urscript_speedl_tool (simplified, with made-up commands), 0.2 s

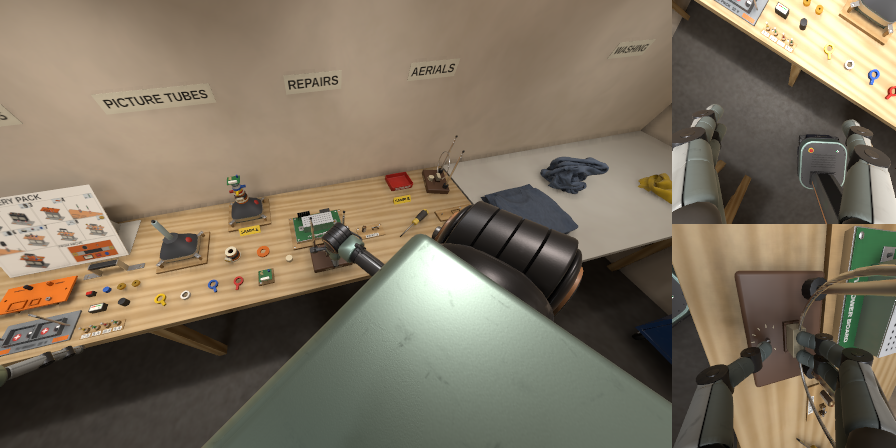R -15 774 440, -8 95 32, -23 -33 92, 26, tips 0 -22 146, 12 21 146, -12 21 146. L -601 538 23, -23 95 21, 73 3 69, 126, tips 0 75 145, 12 -74 147, -12 -74 147. Base. Head -44 53. Camera 841, 0 80 60, 100 0 0

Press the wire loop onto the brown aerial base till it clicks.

right: speedl(in_tool([0.002, -0.004, 0.016, 0.00, 0.00, 0.00]), a=5)
right: rq_move(202)
right: set_thumb([0.000, 0.000, 0.000])
right: set_index([0.000, 0.000, 0.000])
right: set_middle([0.000, 0.000, 0.000])
left: speedl(in_tool([-0.002, -0.001, -0.002, 0.00, 0.00, 0.00]), a=5)
left: rq_move(0)
left: set_thumb([0.000, 0.000, 0.000])
left: set_index([0.000, 0.000, 0.000])
left: set_middle([0.000, 0.000, 0.000])
set_base([0.000, 0.000, 0.00])
set_head([0.00, 0.00])
